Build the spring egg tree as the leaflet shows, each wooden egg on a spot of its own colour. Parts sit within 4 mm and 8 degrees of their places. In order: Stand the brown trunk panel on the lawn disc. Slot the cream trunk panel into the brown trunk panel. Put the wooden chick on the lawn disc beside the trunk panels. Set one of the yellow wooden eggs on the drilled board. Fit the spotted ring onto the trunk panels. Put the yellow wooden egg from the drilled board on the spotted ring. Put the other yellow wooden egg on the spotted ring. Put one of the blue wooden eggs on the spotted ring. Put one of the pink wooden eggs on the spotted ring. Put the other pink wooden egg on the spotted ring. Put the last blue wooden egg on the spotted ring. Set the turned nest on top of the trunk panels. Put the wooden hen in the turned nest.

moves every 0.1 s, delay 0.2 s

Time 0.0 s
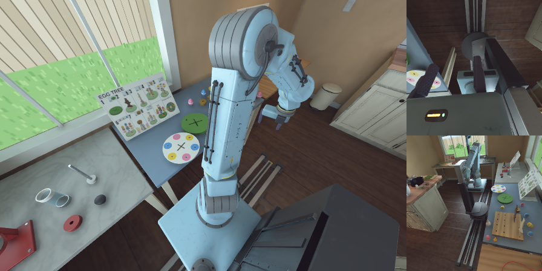C550 R581617354510599503582493443072e515524320 E456551

hold
R500497500
R500491500e500491500
R500483500e500482501
R500477500e500478500
R500474500e499478497
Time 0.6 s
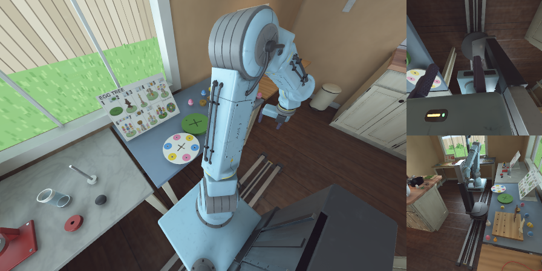C550 R581616354510599503582493443072e515526319 E456551

R500476500e500479498
R500480500e500479500
R500481500e500480501
R500482500e500480502
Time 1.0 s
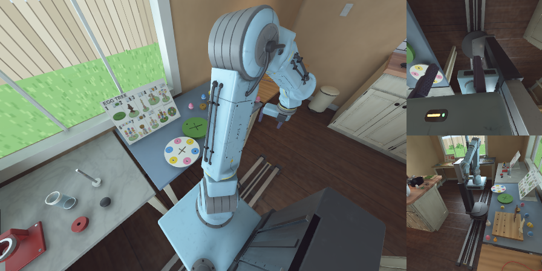C550 R581615354510599503582494443072e515525318 E456551

R500489500e501484504
R500497500
hold
hold
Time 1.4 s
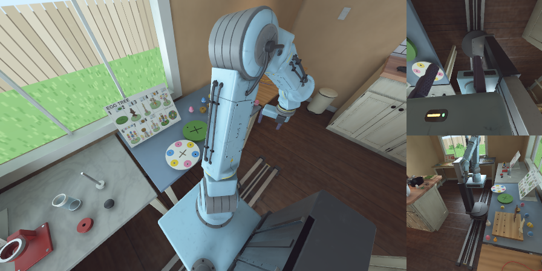C550 R581617354510599502582493443072e515525319 E456551

hold
hold
B500499500
B500494500
B500487500
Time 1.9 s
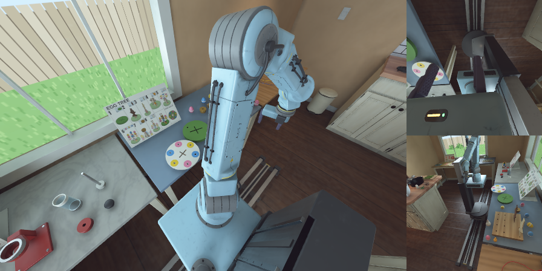C550 R581617354510599502582493443072e515524319 E456551

B500479500
B500472500
B500466500
B500460500
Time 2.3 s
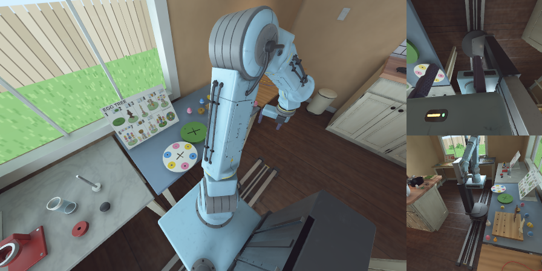C550 R581617354510599503582493443072e514524318 E456551

B500454500
B500449500
B501444500
B501441500
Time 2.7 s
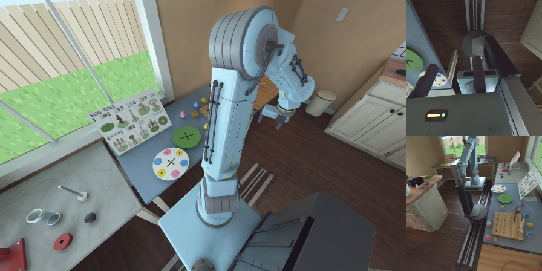C550 R581617354510599503582493443072e513524318 E456551

B500438500
B500435500
B500433500
B500433500
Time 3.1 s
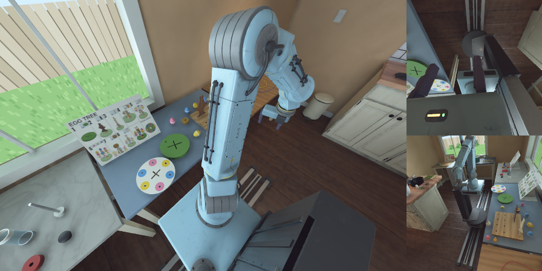C550 R581617354510599503582493443072e512524317 E456551

B500431500
B500433500
B501433500
B501435500
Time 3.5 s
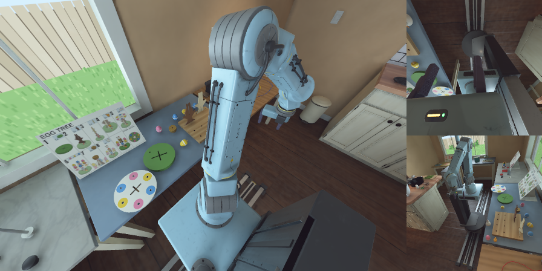C550 R581617354510599502582493443072e512524317 E456551

B500437500
B500441500
B500446500
B500450500
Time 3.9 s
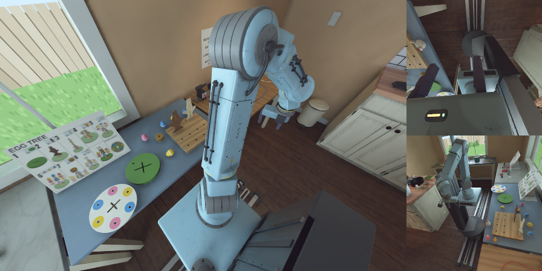C550 R581617354510599502582493443072e512524317 E456551

B500456500
B500461500
B500468500
B500475500
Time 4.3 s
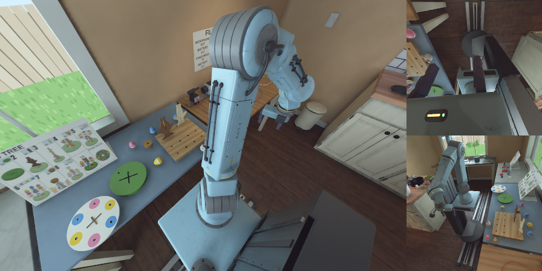C550 R581617354510600502582493443072e513524318 E456551

B500482500
B500489500
B500495500
hold
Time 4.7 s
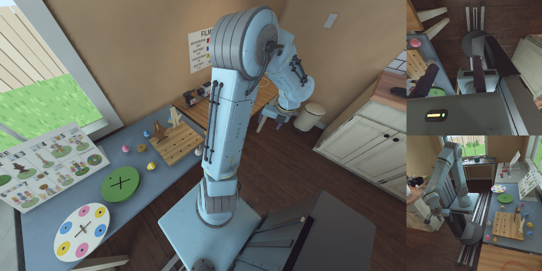C550 R581617354510599502582493443072e514524319 E456551

hold
hold
hold
E502500
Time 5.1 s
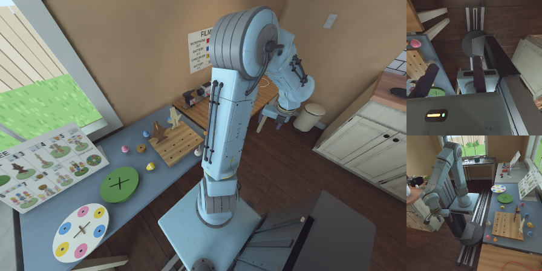C550 R581617354510599502582493443072e515524319 E456551

E518501
E547502
E582504
E609505
E623505
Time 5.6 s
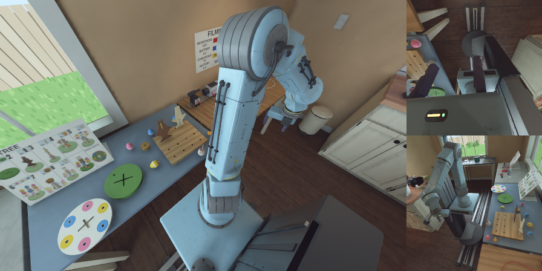C550 R590617348510599502577493437072e521524318 E460551

E619505
E600504
E566503
hold
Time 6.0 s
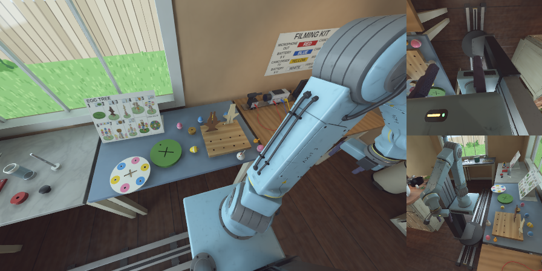C552 R635616290510599497538493408072e560524296 E489552

hold
hold
hold
hold
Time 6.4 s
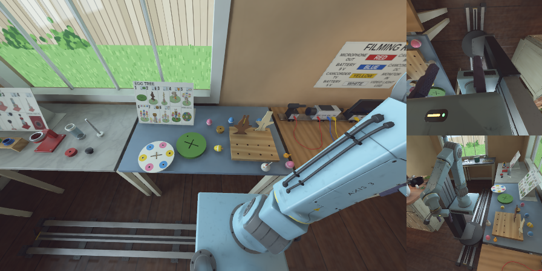C552 R645616257509599495516493402072e573524280 E502553

hold
R493497514500492502500
R485494528499484504460
R480495536499480505460
R479498539500478506460
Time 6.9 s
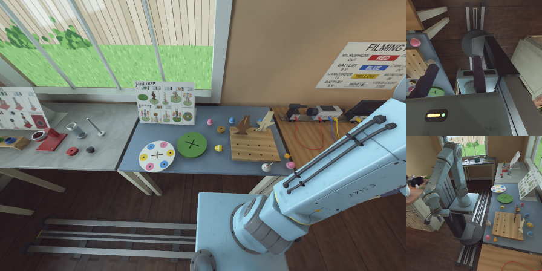C552 R644616259508600495521494402072e572523280 E502553

R478500540500477506500
R478500540501477506500
R479501539501478506500
R479502539501478506500
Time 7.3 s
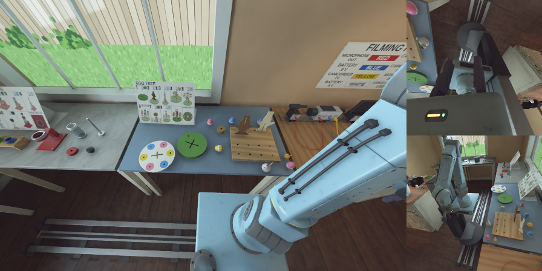C552 R635615276501600496552496415032e564521278 E502553

R478502541502477506500
R478502540503477506500
R479503539503478506500
R479504540503478506500
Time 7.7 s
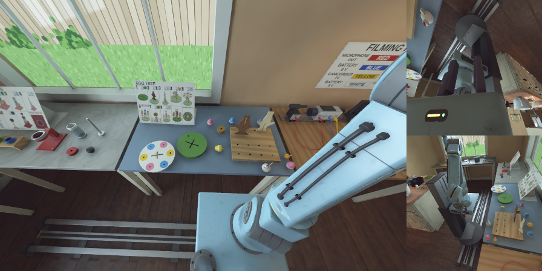C552 R625615294494600496578503438030e561521279 E502553

R479504540504477506500
R479504540505477506500
R478504540505478506500
R479505539505478505500
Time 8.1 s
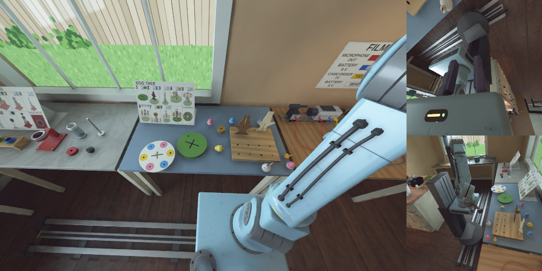C552 R616617311486599498594512468030e561522284 E502553

R479505539505478505500
R478505541506478505500
R479506540506478505500
R480506538507478505500
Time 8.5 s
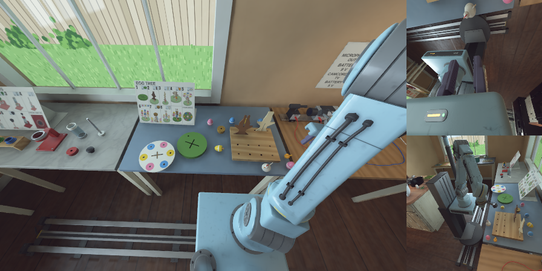C552 R606619329479598499598521503030e561524291 E502553

R479507539507478505500
R478507540508479505500
R479507539508479505500
R480508538508478505500
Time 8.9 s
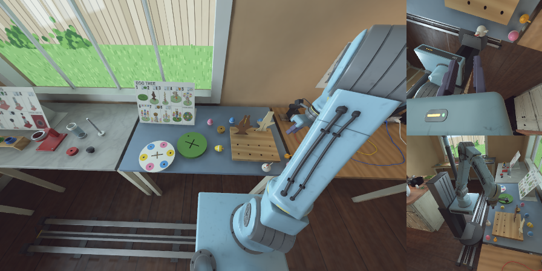C552 R597621347472596499589526538030e562527300 E502553

R479509540509478505500
R479510540509479505500
R479510538509480505500
R479511538510480505500e510516520
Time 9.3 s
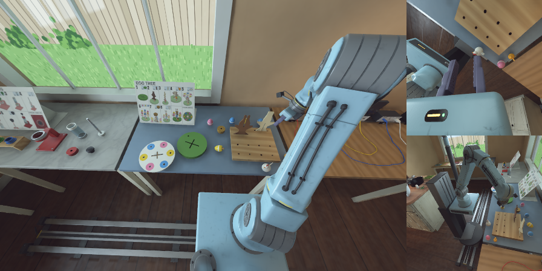C552 R587625364465594501569525568030e564533309 E502553

R480512538511479505500
R481514537511480504500
R480516537511480504500
R480518536511480505500
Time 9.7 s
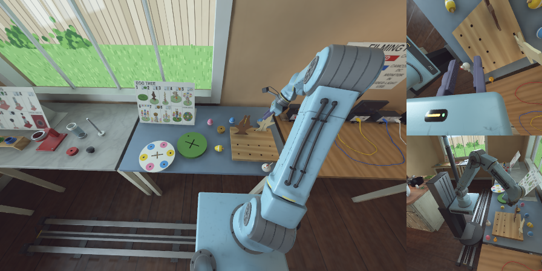C552 R578630381458591502542518589030e568540319 E502553

R485519529510483504500
R488520523509487503500
R493512512505493502500
hold
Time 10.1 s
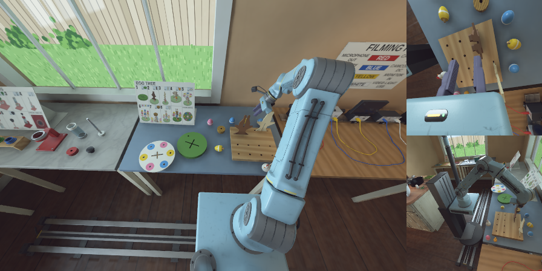C552 R570637397451587502512504599030e572551329 E502553

hold
hold
hold
hold
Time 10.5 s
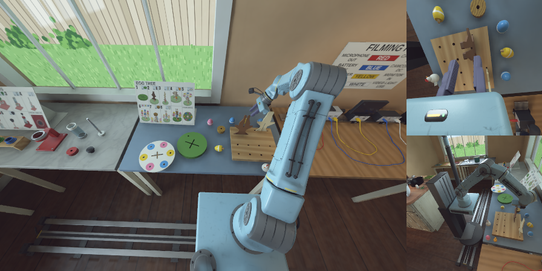C552 R568640400450586503506500600030e573554332 E502553

hold
R492506497500500499500
R486513495501500499500
R489520495
R497524496
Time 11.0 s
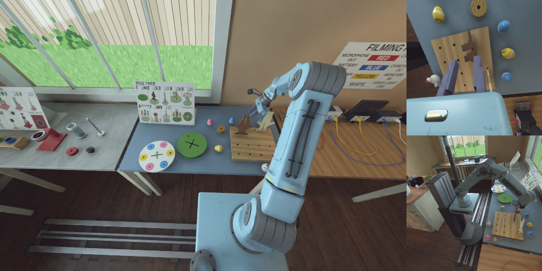C552 R566642399450587503506500600030e572554332 E502553

R499523496
R499517497
R500514497
R501513497
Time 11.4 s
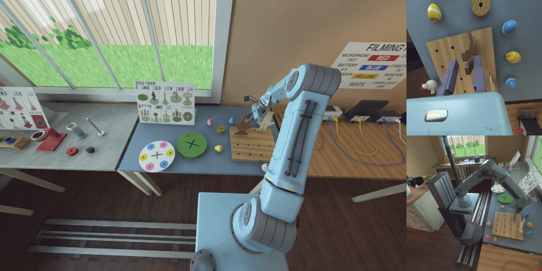C552 R564652397450587504506499600030e572556334 E502553

R500508498
R500502499
hold
R500500500500500500470
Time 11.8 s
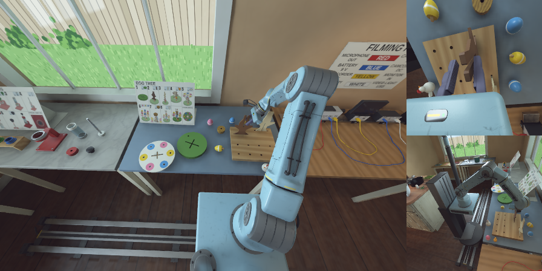C552 R564656396450587504506499600030e573558335 E502553

R500500500
hold
hold
hold
hold
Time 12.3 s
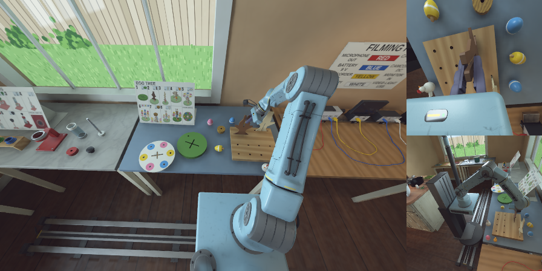C552 R564656396450587504506499600006e573558335 E502553

hold
hold
R500488500
R498476500
R486474496500502500500
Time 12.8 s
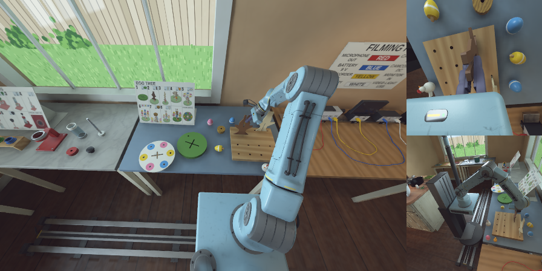C552 R564656396450587504506499600005e573558335 E502553

R473480492500503500500
R461485490500504500500
R455489488500505500500
R452491487500505500500
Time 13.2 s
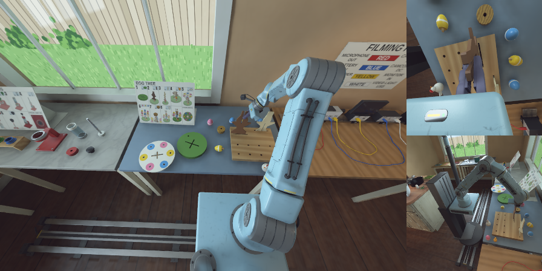C552 R556645394451587506510499600005e568551330 E502553

R451492486500505500500
R451495486499505500500
R450496486499505500500
R451497486500505500500
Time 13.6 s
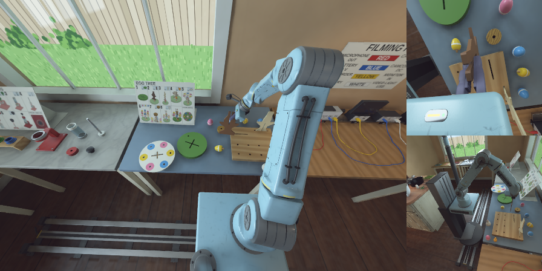C552 R534642388451587509517499598005e557543325 E502553

R452497486500505500500e480492490
R452499487500505500500
R451500487500505501500
R450501486500504501500
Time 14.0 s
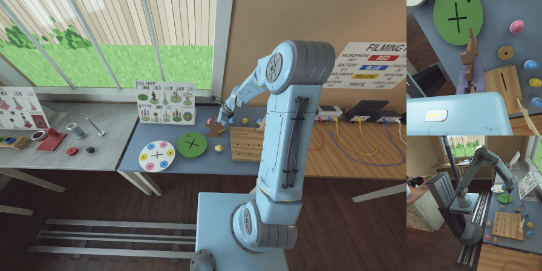C552 R512641382452587513525500597005e546538320 E502553

R452502486500504500500
R451505486500505500500
R455508487500505500500
R468513491500504500500
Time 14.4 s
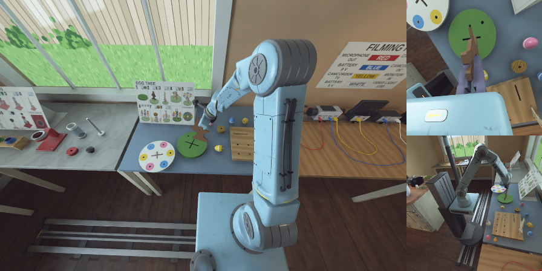C552 R490642376453587516532500595005e535536318 E502553

R481516494
R492511498
hold
hold
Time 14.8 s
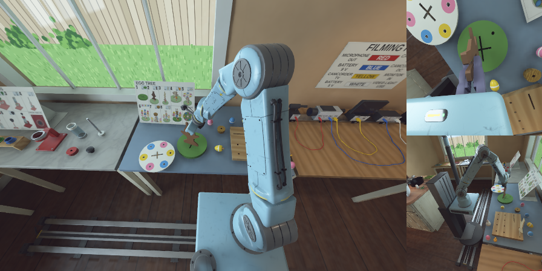C552 R478647372454587518537500593005e527539319 E502553

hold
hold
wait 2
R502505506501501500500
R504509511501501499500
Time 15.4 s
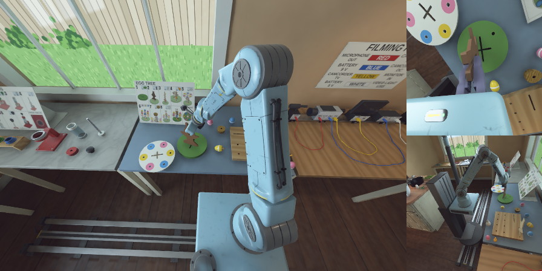C552 R478648373453587518537500593005e527539320 E502553

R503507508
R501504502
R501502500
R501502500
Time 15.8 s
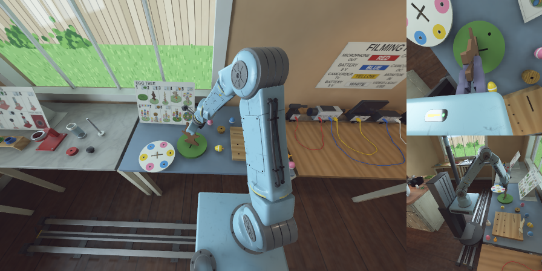C552 R479650376454587519537499593005e527542323 E502553

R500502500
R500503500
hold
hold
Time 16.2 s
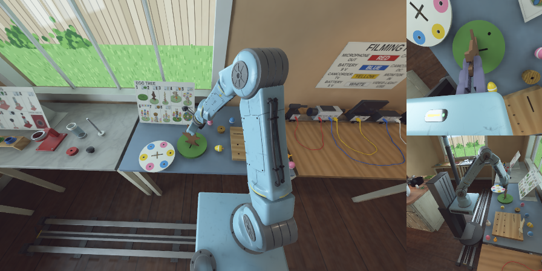C552 R479651376454587519537499593005e528542324 E502553

hold
R500503500
R500506500
R500508500
R500507500
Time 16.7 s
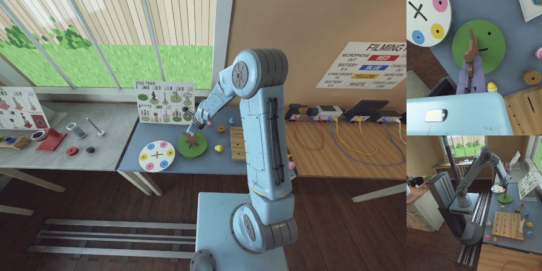C552 R479653376454587519537499593005e528543324 E502553

R500504500
R500502500
hold
hold
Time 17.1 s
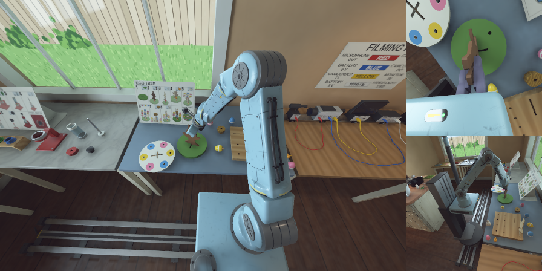C552 R479655376454587519537499593005e529545327 E502553

R500500500500500500524
hold
hold
hold
hold
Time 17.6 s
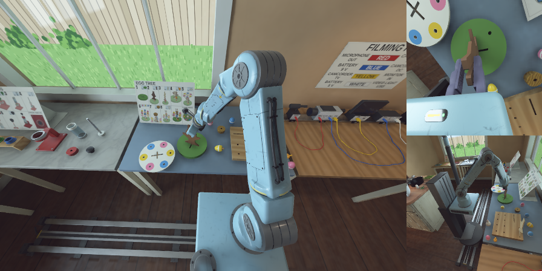C552 R479655376454587519537499593024e529545327 E502553

hold
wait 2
R500500501
R501498503
R501488502
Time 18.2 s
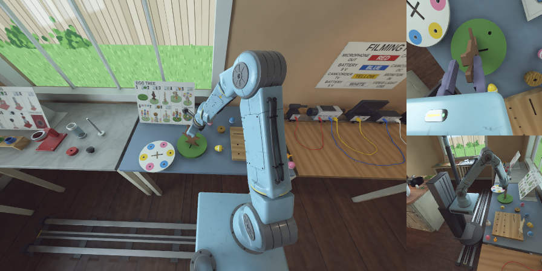C552 R479655376454587519537499593030e529545327 E502553

R500476501
R500470500
R501470500501499500500
R506475501502496498500
